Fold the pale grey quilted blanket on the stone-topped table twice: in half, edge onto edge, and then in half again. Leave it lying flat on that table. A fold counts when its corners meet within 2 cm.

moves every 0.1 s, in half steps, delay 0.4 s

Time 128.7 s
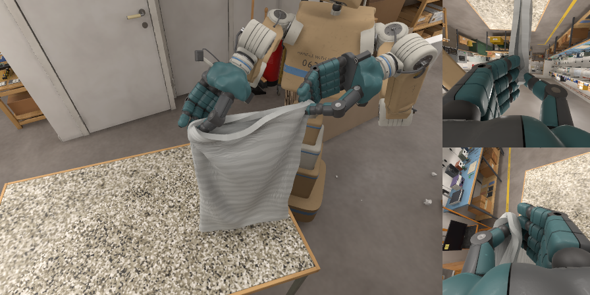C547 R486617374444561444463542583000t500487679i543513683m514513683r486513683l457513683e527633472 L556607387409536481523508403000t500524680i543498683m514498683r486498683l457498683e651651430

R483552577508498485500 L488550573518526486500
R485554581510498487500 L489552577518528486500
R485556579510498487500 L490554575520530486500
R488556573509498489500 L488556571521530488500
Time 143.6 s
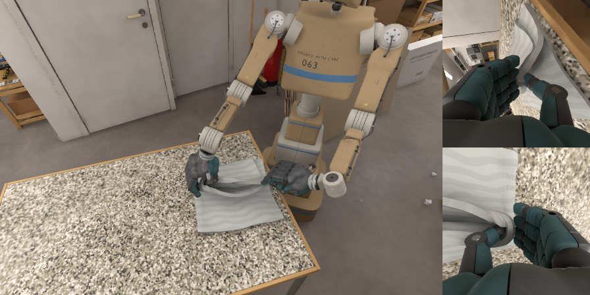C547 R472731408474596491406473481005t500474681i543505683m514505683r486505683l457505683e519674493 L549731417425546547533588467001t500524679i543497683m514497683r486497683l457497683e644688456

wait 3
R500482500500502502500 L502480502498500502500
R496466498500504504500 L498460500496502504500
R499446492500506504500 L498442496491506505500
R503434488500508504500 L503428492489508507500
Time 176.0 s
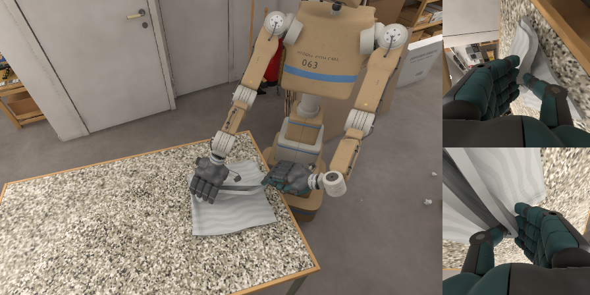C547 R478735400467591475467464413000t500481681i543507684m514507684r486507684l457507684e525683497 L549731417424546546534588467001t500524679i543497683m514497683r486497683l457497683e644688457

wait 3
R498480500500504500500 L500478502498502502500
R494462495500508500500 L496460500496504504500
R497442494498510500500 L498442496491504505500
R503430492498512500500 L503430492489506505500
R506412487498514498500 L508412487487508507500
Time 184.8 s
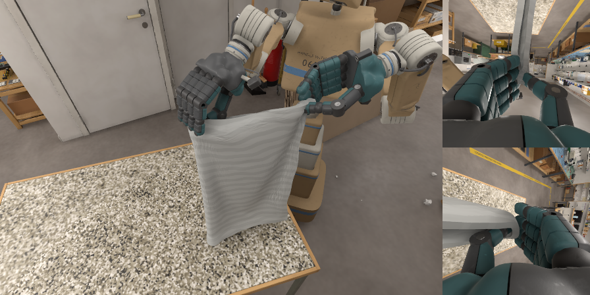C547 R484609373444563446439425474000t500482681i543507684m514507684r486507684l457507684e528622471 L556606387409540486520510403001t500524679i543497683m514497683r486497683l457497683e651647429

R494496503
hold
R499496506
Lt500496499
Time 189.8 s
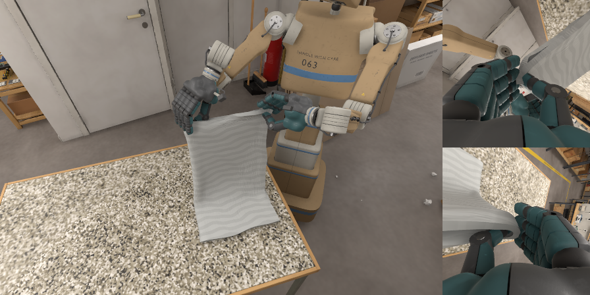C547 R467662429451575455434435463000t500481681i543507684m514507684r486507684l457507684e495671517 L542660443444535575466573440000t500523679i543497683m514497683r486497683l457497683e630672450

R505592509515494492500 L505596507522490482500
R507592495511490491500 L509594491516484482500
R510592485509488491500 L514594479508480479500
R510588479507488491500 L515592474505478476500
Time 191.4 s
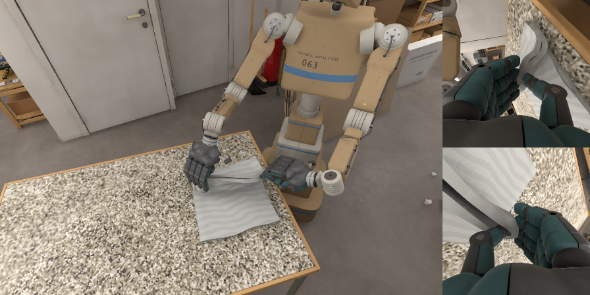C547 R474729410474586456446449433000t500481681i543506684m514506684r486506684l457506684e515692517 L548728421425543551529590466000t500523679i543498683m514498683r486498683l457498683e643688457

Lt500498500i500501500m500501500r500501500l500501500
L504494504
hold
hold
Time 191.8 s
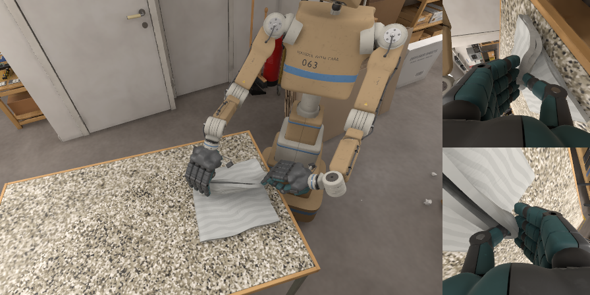C547 R475732407474585453449447432000t500481681i543506684m514506684r486506684l457506684e517693516 L549731417424546547533588467000t500523679i543497683m514497683r486497683l457497683e644688456

hold
hold
R502494500
hold
hold
R502496500
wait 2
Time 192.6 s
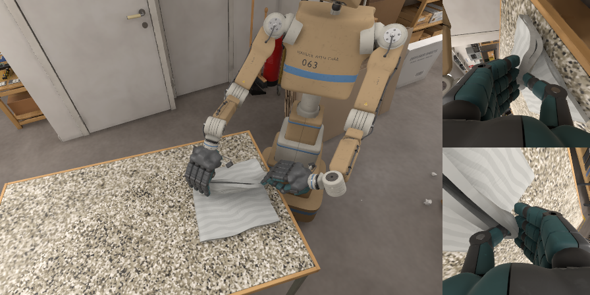C547 R475731407474585453449447432000t500481681i543506684m514506684r486506684l457506684e517693516 L549731417424546547534588467001t500524680i543497684m514497684r486497684l457497684e644688457

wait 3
R504494502
Re497500490 L504494502e495496489
Re495504487 Le495504491
Re493506487 Le497508492
Re493508487 Le497510492
Re491512487 Le497516492
Re492514485 L504494504500500500500e497520492
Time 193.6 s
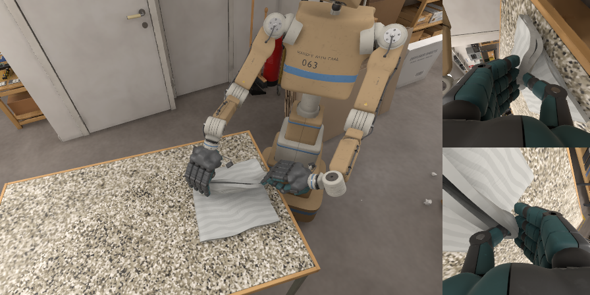C547 R475731407474585453449447432000t500481681i543506684m514506684r486506684l457506684e517694515 L549731417424546547534588467001t500524680i543497684m514497684r486497684l457497684e644690457

R502492500e490516485 Le497522490
Re490518485 Le495524489
Re490520485 Le497526488
Re488522485 Le495528487
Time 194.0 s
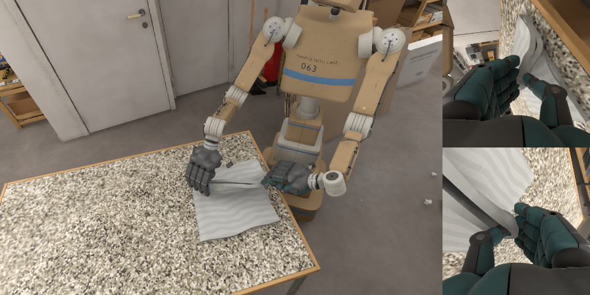C547 R475731407474585453449447432000t500481681i543506684m514506684r486506684l457506684e515698515 L549731417424546546534588467001t500524680i543497684m514497684r486497684l457497684e645696457

Re488522483 Le496530485
Re488522483 Le496530485
Re488522483 Le496528485
Re488520483 Le496528483
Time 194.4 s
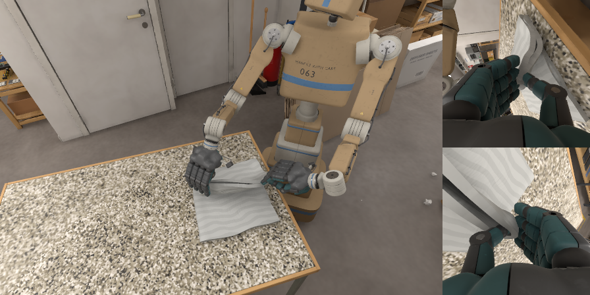C547 R475731407474585453449447432000t500481681i543506684m514506684r486506684l457506684e513702514 L549731417425546546534588467001t500524680i543497684m514497684r486497684l457497684e645702457

Re488520483 Le496528483
Re488520483 Le496528483
Re488520481 Le496528481
Re488520481 Le494528481
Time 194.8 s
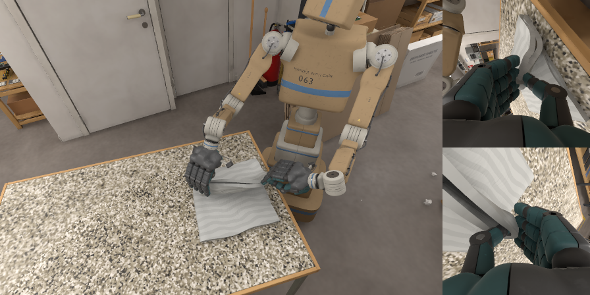C547 R475731407474585453449447432000t500481681i543506684m514506684r486506684l457506684e510708512 L549731417425546546534588467001t500524680i543497684m514497684r486497684l457497684e645711456

Re488520481 L504498502e494528481
Re488520481 Le494526481
Re488520481 Le494526481
Re488520481 L502496502e494526479
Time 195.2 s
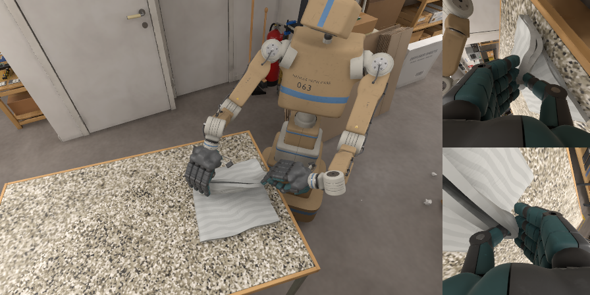C547 R475731407474585453449447432000t500481681i543506684m514506684r486506684l457506684e506715509 L549731417425546546534588467001t500524680i543497684m514497684r486497684l457497684e645721454

Re488520481 Le494526479
Re490516483 Le494520481
Re494512485 Le496514483
R504496502e497508488 L504498502e495510487
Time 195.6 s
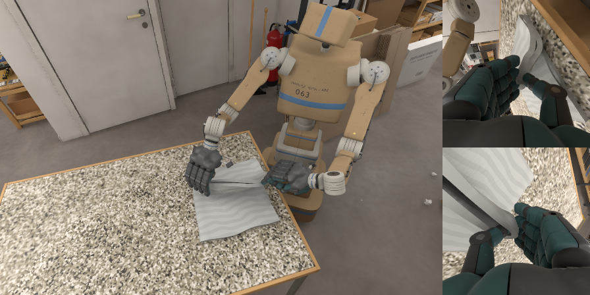C547 R475731407474585453449447432000t500481681i543506684m514506684r486506684l457506684e504718507 L549731418425546546534588467001t500524680i543497684m514497684r486497684l457497684e644727452

Re499508488 Le495506487
R502498500
Re501504490 Le497500492
hold
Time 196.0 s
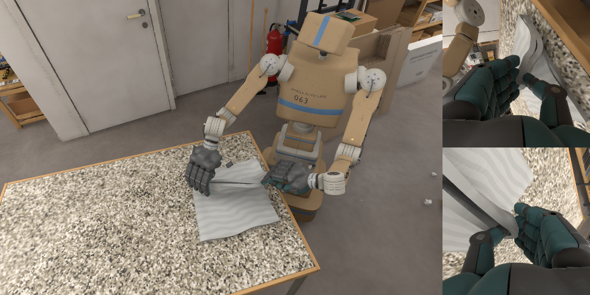C547 R475731407474585453449447432000t500481681i543506684m514506684r486506684l457506684e501723504 L549731417424546547534588467001t500524680i543497684m514497684r486497684l457497684e644734448

hold
hold
hold
hold
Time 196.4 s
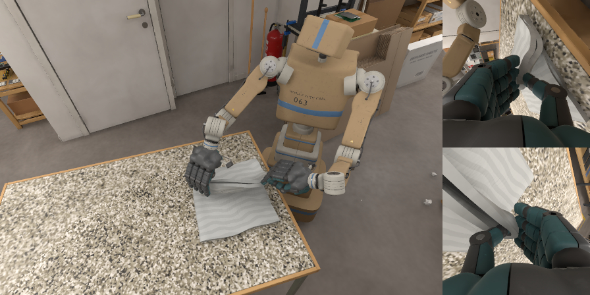C547 R475731407474585453449447432000t500481681i543506684m514506684r486506684l457506684e500724504 L549731418425546547534588467001t500524680i543497684m514497684r486497684l457497684e644736448

R502498502
hold
hold
hold
R497502490 L499504490500496498500
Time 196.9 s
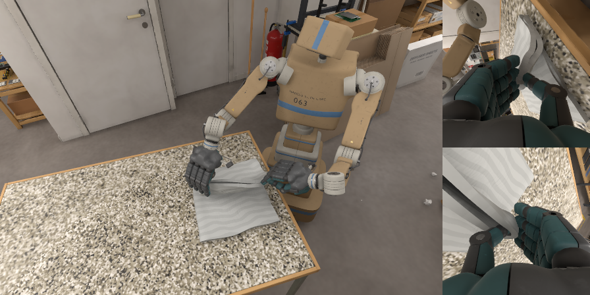C547 R475731407474585453449447432000t500481681i543506684m514506684r486506684l457506684e500724504 L549731418424546547533588467001t500524680i543497684m514497684r486497684l457497684e644736448

R493510475502498498500 L494512477500492498500
R496514459504496496500 L498518462502492498500
R504516448507496495500 L505520452502492496500
R508516443507496495500 L512522447502490496500t500496499i500502499m500502499r500502499l500502499
R510518443506494497500 L514524447502488496500t500495499i500503499m500503499r500503499
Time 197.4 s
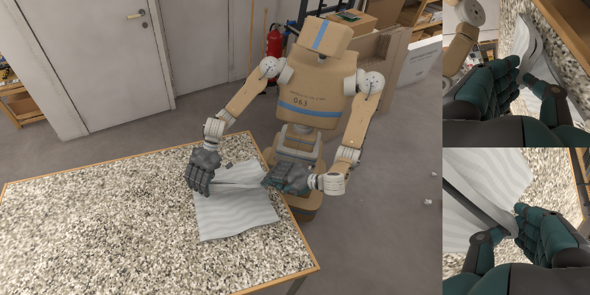C547 R474733404475585454449448432000t500481681i543506684m514506684r486506684l457506684e501723502 L548733415424547545535588468001t500524680i543497684m514497684r486497684l457497684e643735447

R510520445504494498500 L512526447502486496500t500494498r500503498l500503498
R510520445502496498500 L512526447500486496500t500493497i500503498m500503498
R510522445500496500500 L512530449500484496500t500492497i500504498m500504498r500504498l500504498
R512524447496496502500 L512530451500484496500t500491497
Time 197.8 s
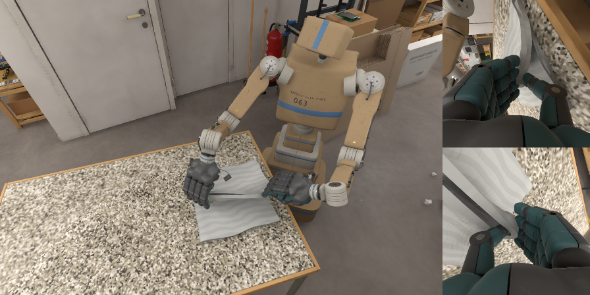C547 R475738391481589458449455427000t500481681i543506684m514506684r486506684l457506684e507717491 L549739403422548541540588473001t500524680i543497684m514497684r486497684l457497684e645731443

R509522455496496504500 L511526457500484496500
R508516465496496504500 L510520467500486496500
R507508477496498504500 L508514479500490498500
R506504487496500502500 L508508487498494498500
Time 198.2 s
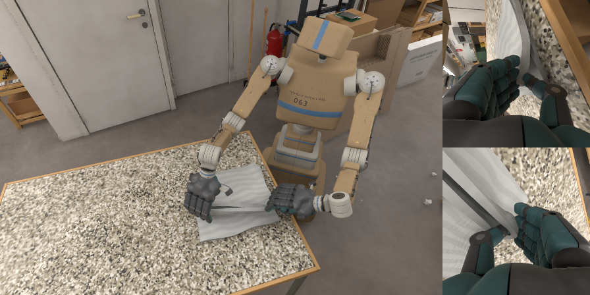C547 R477744379483590459451456425000t500481681i543506684m514506684r486506684l457506684e513710482 L551746392420549533544587479000t500523679i543497683m514497683r486497683l457497683e647728440

R504500496 L505502494498496498500
R502498502 L504498500
hold
hold
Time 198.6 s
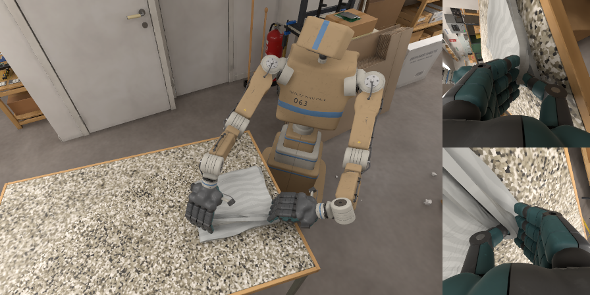C547 R478747372483589457453454424000t500481681i543506684m514506684r486506684l457506684e516707478 L552750386418550528547586482000t500523679i543497683m514497683r486497683l457497683e648728439

hold
R504494504t500510496i500497498m500497498r500497498l500497498
R506494505t500500498i500509500m500508500r500509500l500509500
R506494503t500488499i500513499m500513499r500513499l500513499
R504494500498502500500t500484499i500518499m500518499r500518499l500518499
R502492502496512496500t500483499i500515499m500516499r500515499l500515499 Lt500495499i500503499m500503499r500503499l500502499
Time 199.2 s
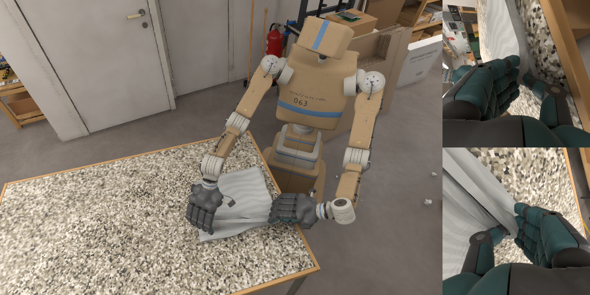C547 R478748372483588456453454425000t500481681i543506684m514506684r486506684l457506684e516707478 L552750385418551527548586482000t500523679i543497683m514497683r486497683l457497683e648728439

R502492504495524489500t500486500i500513500m500514500r500513500l500513500 Lt500498499i500501499m500501499r500501499
R500492504495530487500t500493500
R498494504496532485500t500498500 Ll500501499
R499492506494532485500t500501500i500502500m500502500r500502500l500502500
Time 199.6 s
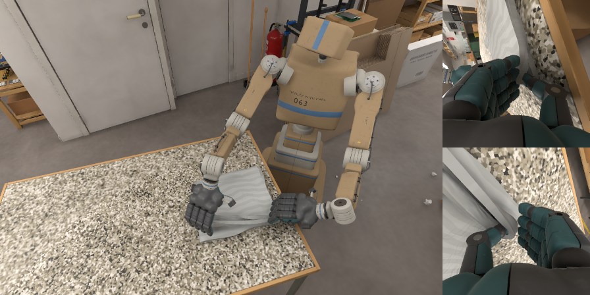C547 R478747371482588456451453426023t500472680i543521683m514521683r486521683l457521683e516707478 L552750385418551527548586482000t500523679i543497683m514497683r486497683l457497683e648728439

R497492508493532487500
R495494508495530487500
R495494508495530487500
R495492508495532487500
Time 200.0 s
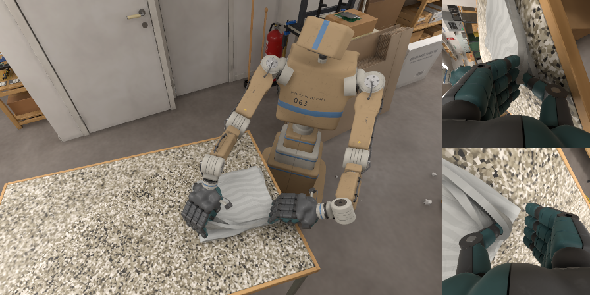C547 R477747371481588457431457441041t500464680i543531683m514531683r486531683l457531683e516706478 L552750385418551527548586482001t500524679i543497683m514497683r486497683l457497683e648728439

R495494509495532487500
R497496510493530487500t500501500
R501498512493530487500
R500498514495530487500
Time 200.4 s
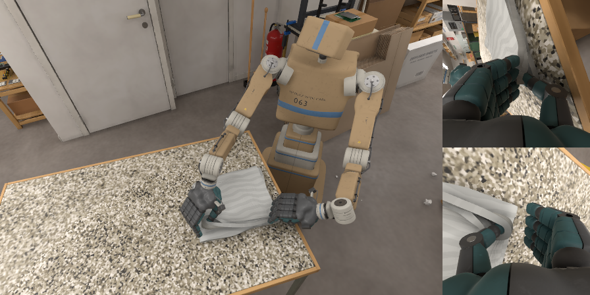C547 R476746372480589458415463462041t500465680i543531683m514531683r486531683l457531683e516705477 L552750385418551527548586482001t500524679i543497683m514497683r486497683l457497683e648728439

R503496512495532487500t500501500
R503498512496532485500
R503498510495528487500t500502501
R503496508497516494500
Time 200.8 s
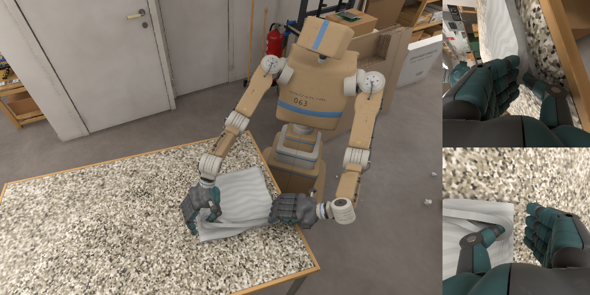C547 R474746374479589460406471485041t500465680i543531683m514531683r486531683l457531683e515705478 L552750385418551527548586482001t500524679i543497683m514497683r486497683l457497683e648728439

R503496506498506498500
Rt500501500
hold
hold
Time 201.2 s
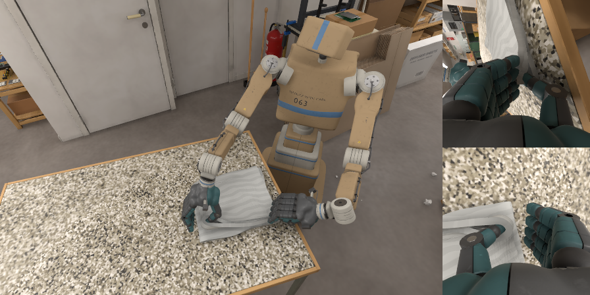C547 R474747376479590461402480507040t500465680i543531683m514531683r486531683l457531683e515706478 L552750385418551527548586482001t500524679i543497683m514497683r486497683l457497683e648728439

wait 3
Rt500500499
R506496503
R510496499
R515494494498500502500
R517492490496500504500t500499500
R517492488494500503500
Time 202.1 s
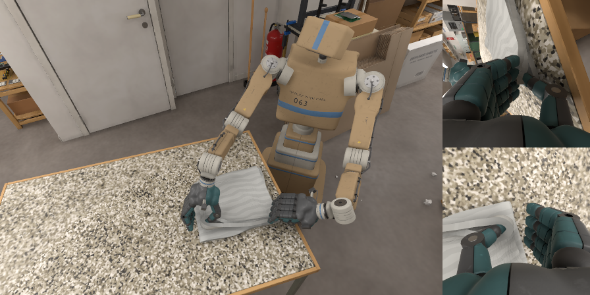C547 R474747376479590461402481508039t500466681i543531683m514531683r486531683l457531683e515706478 L552750385418551527548586482001t500524679i543497683m514497683r486497683l457497683e648728439

R514492485492500503500
R512492485494500503500
R512490485494500503500
R512484485494500503500
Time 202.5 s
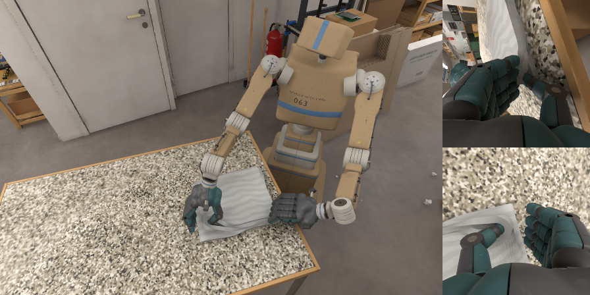C547 R476747374478589460402480508040t500466680i543531683m514531683r486531683l457531683e516706478 L552750385418551527548586482001t500524679i543497683m514497683r486497683l457497683e648728439

R509480489494500503500
R507474491
R504468496
R502460502
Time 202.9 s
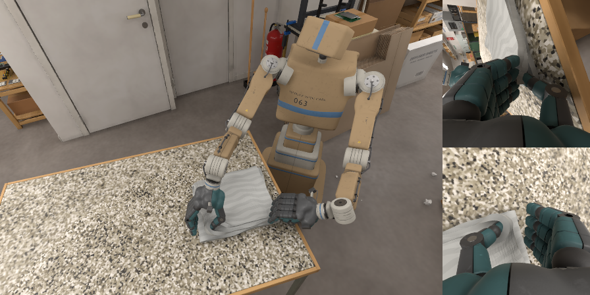C547 R478745369476586455403478509040t500466680i543531683m514531683r486531683l457531683e519707477 L552750385418551527548586482001t500524679i543497683m514497683r486497683l457497683e648728439

R501458508
R501462510t500500501
R503476506
hold
